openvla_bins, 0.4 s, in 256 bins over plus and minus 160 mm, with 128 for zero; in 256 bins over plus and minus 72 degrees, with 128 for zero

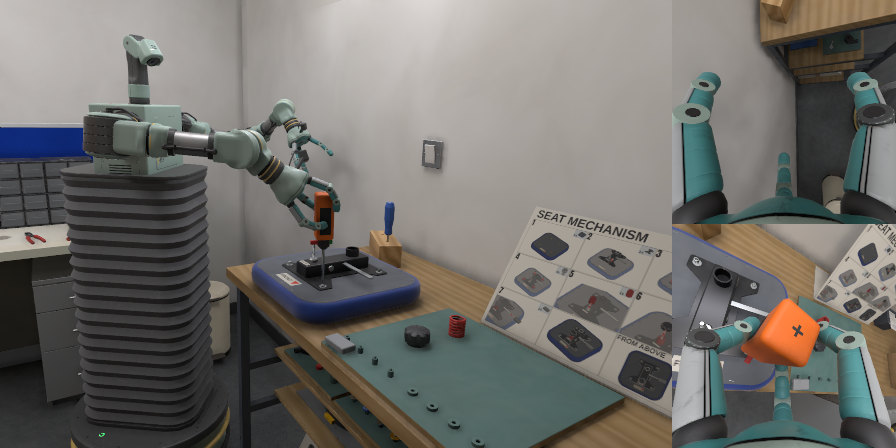R -21 -22 1096, 73 57 37, 33 17 -93, 44, tips 0 -38 146, 21 14 145, -24 10 145. L -94 -231 1820, 45 88 -14, -57 17 -80, 142, tips 0 82 147, 71 -41 147, -71 -41 147. Base. Camera 479, 3 -97 -24

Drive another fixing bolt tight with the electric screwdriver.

126 106 126 127 129 128 53 128 128 128 128 128 128 128 128 128 128 128 128 128 128 128 255 128 128 128 128 128 128 128 128 128 128 128 128
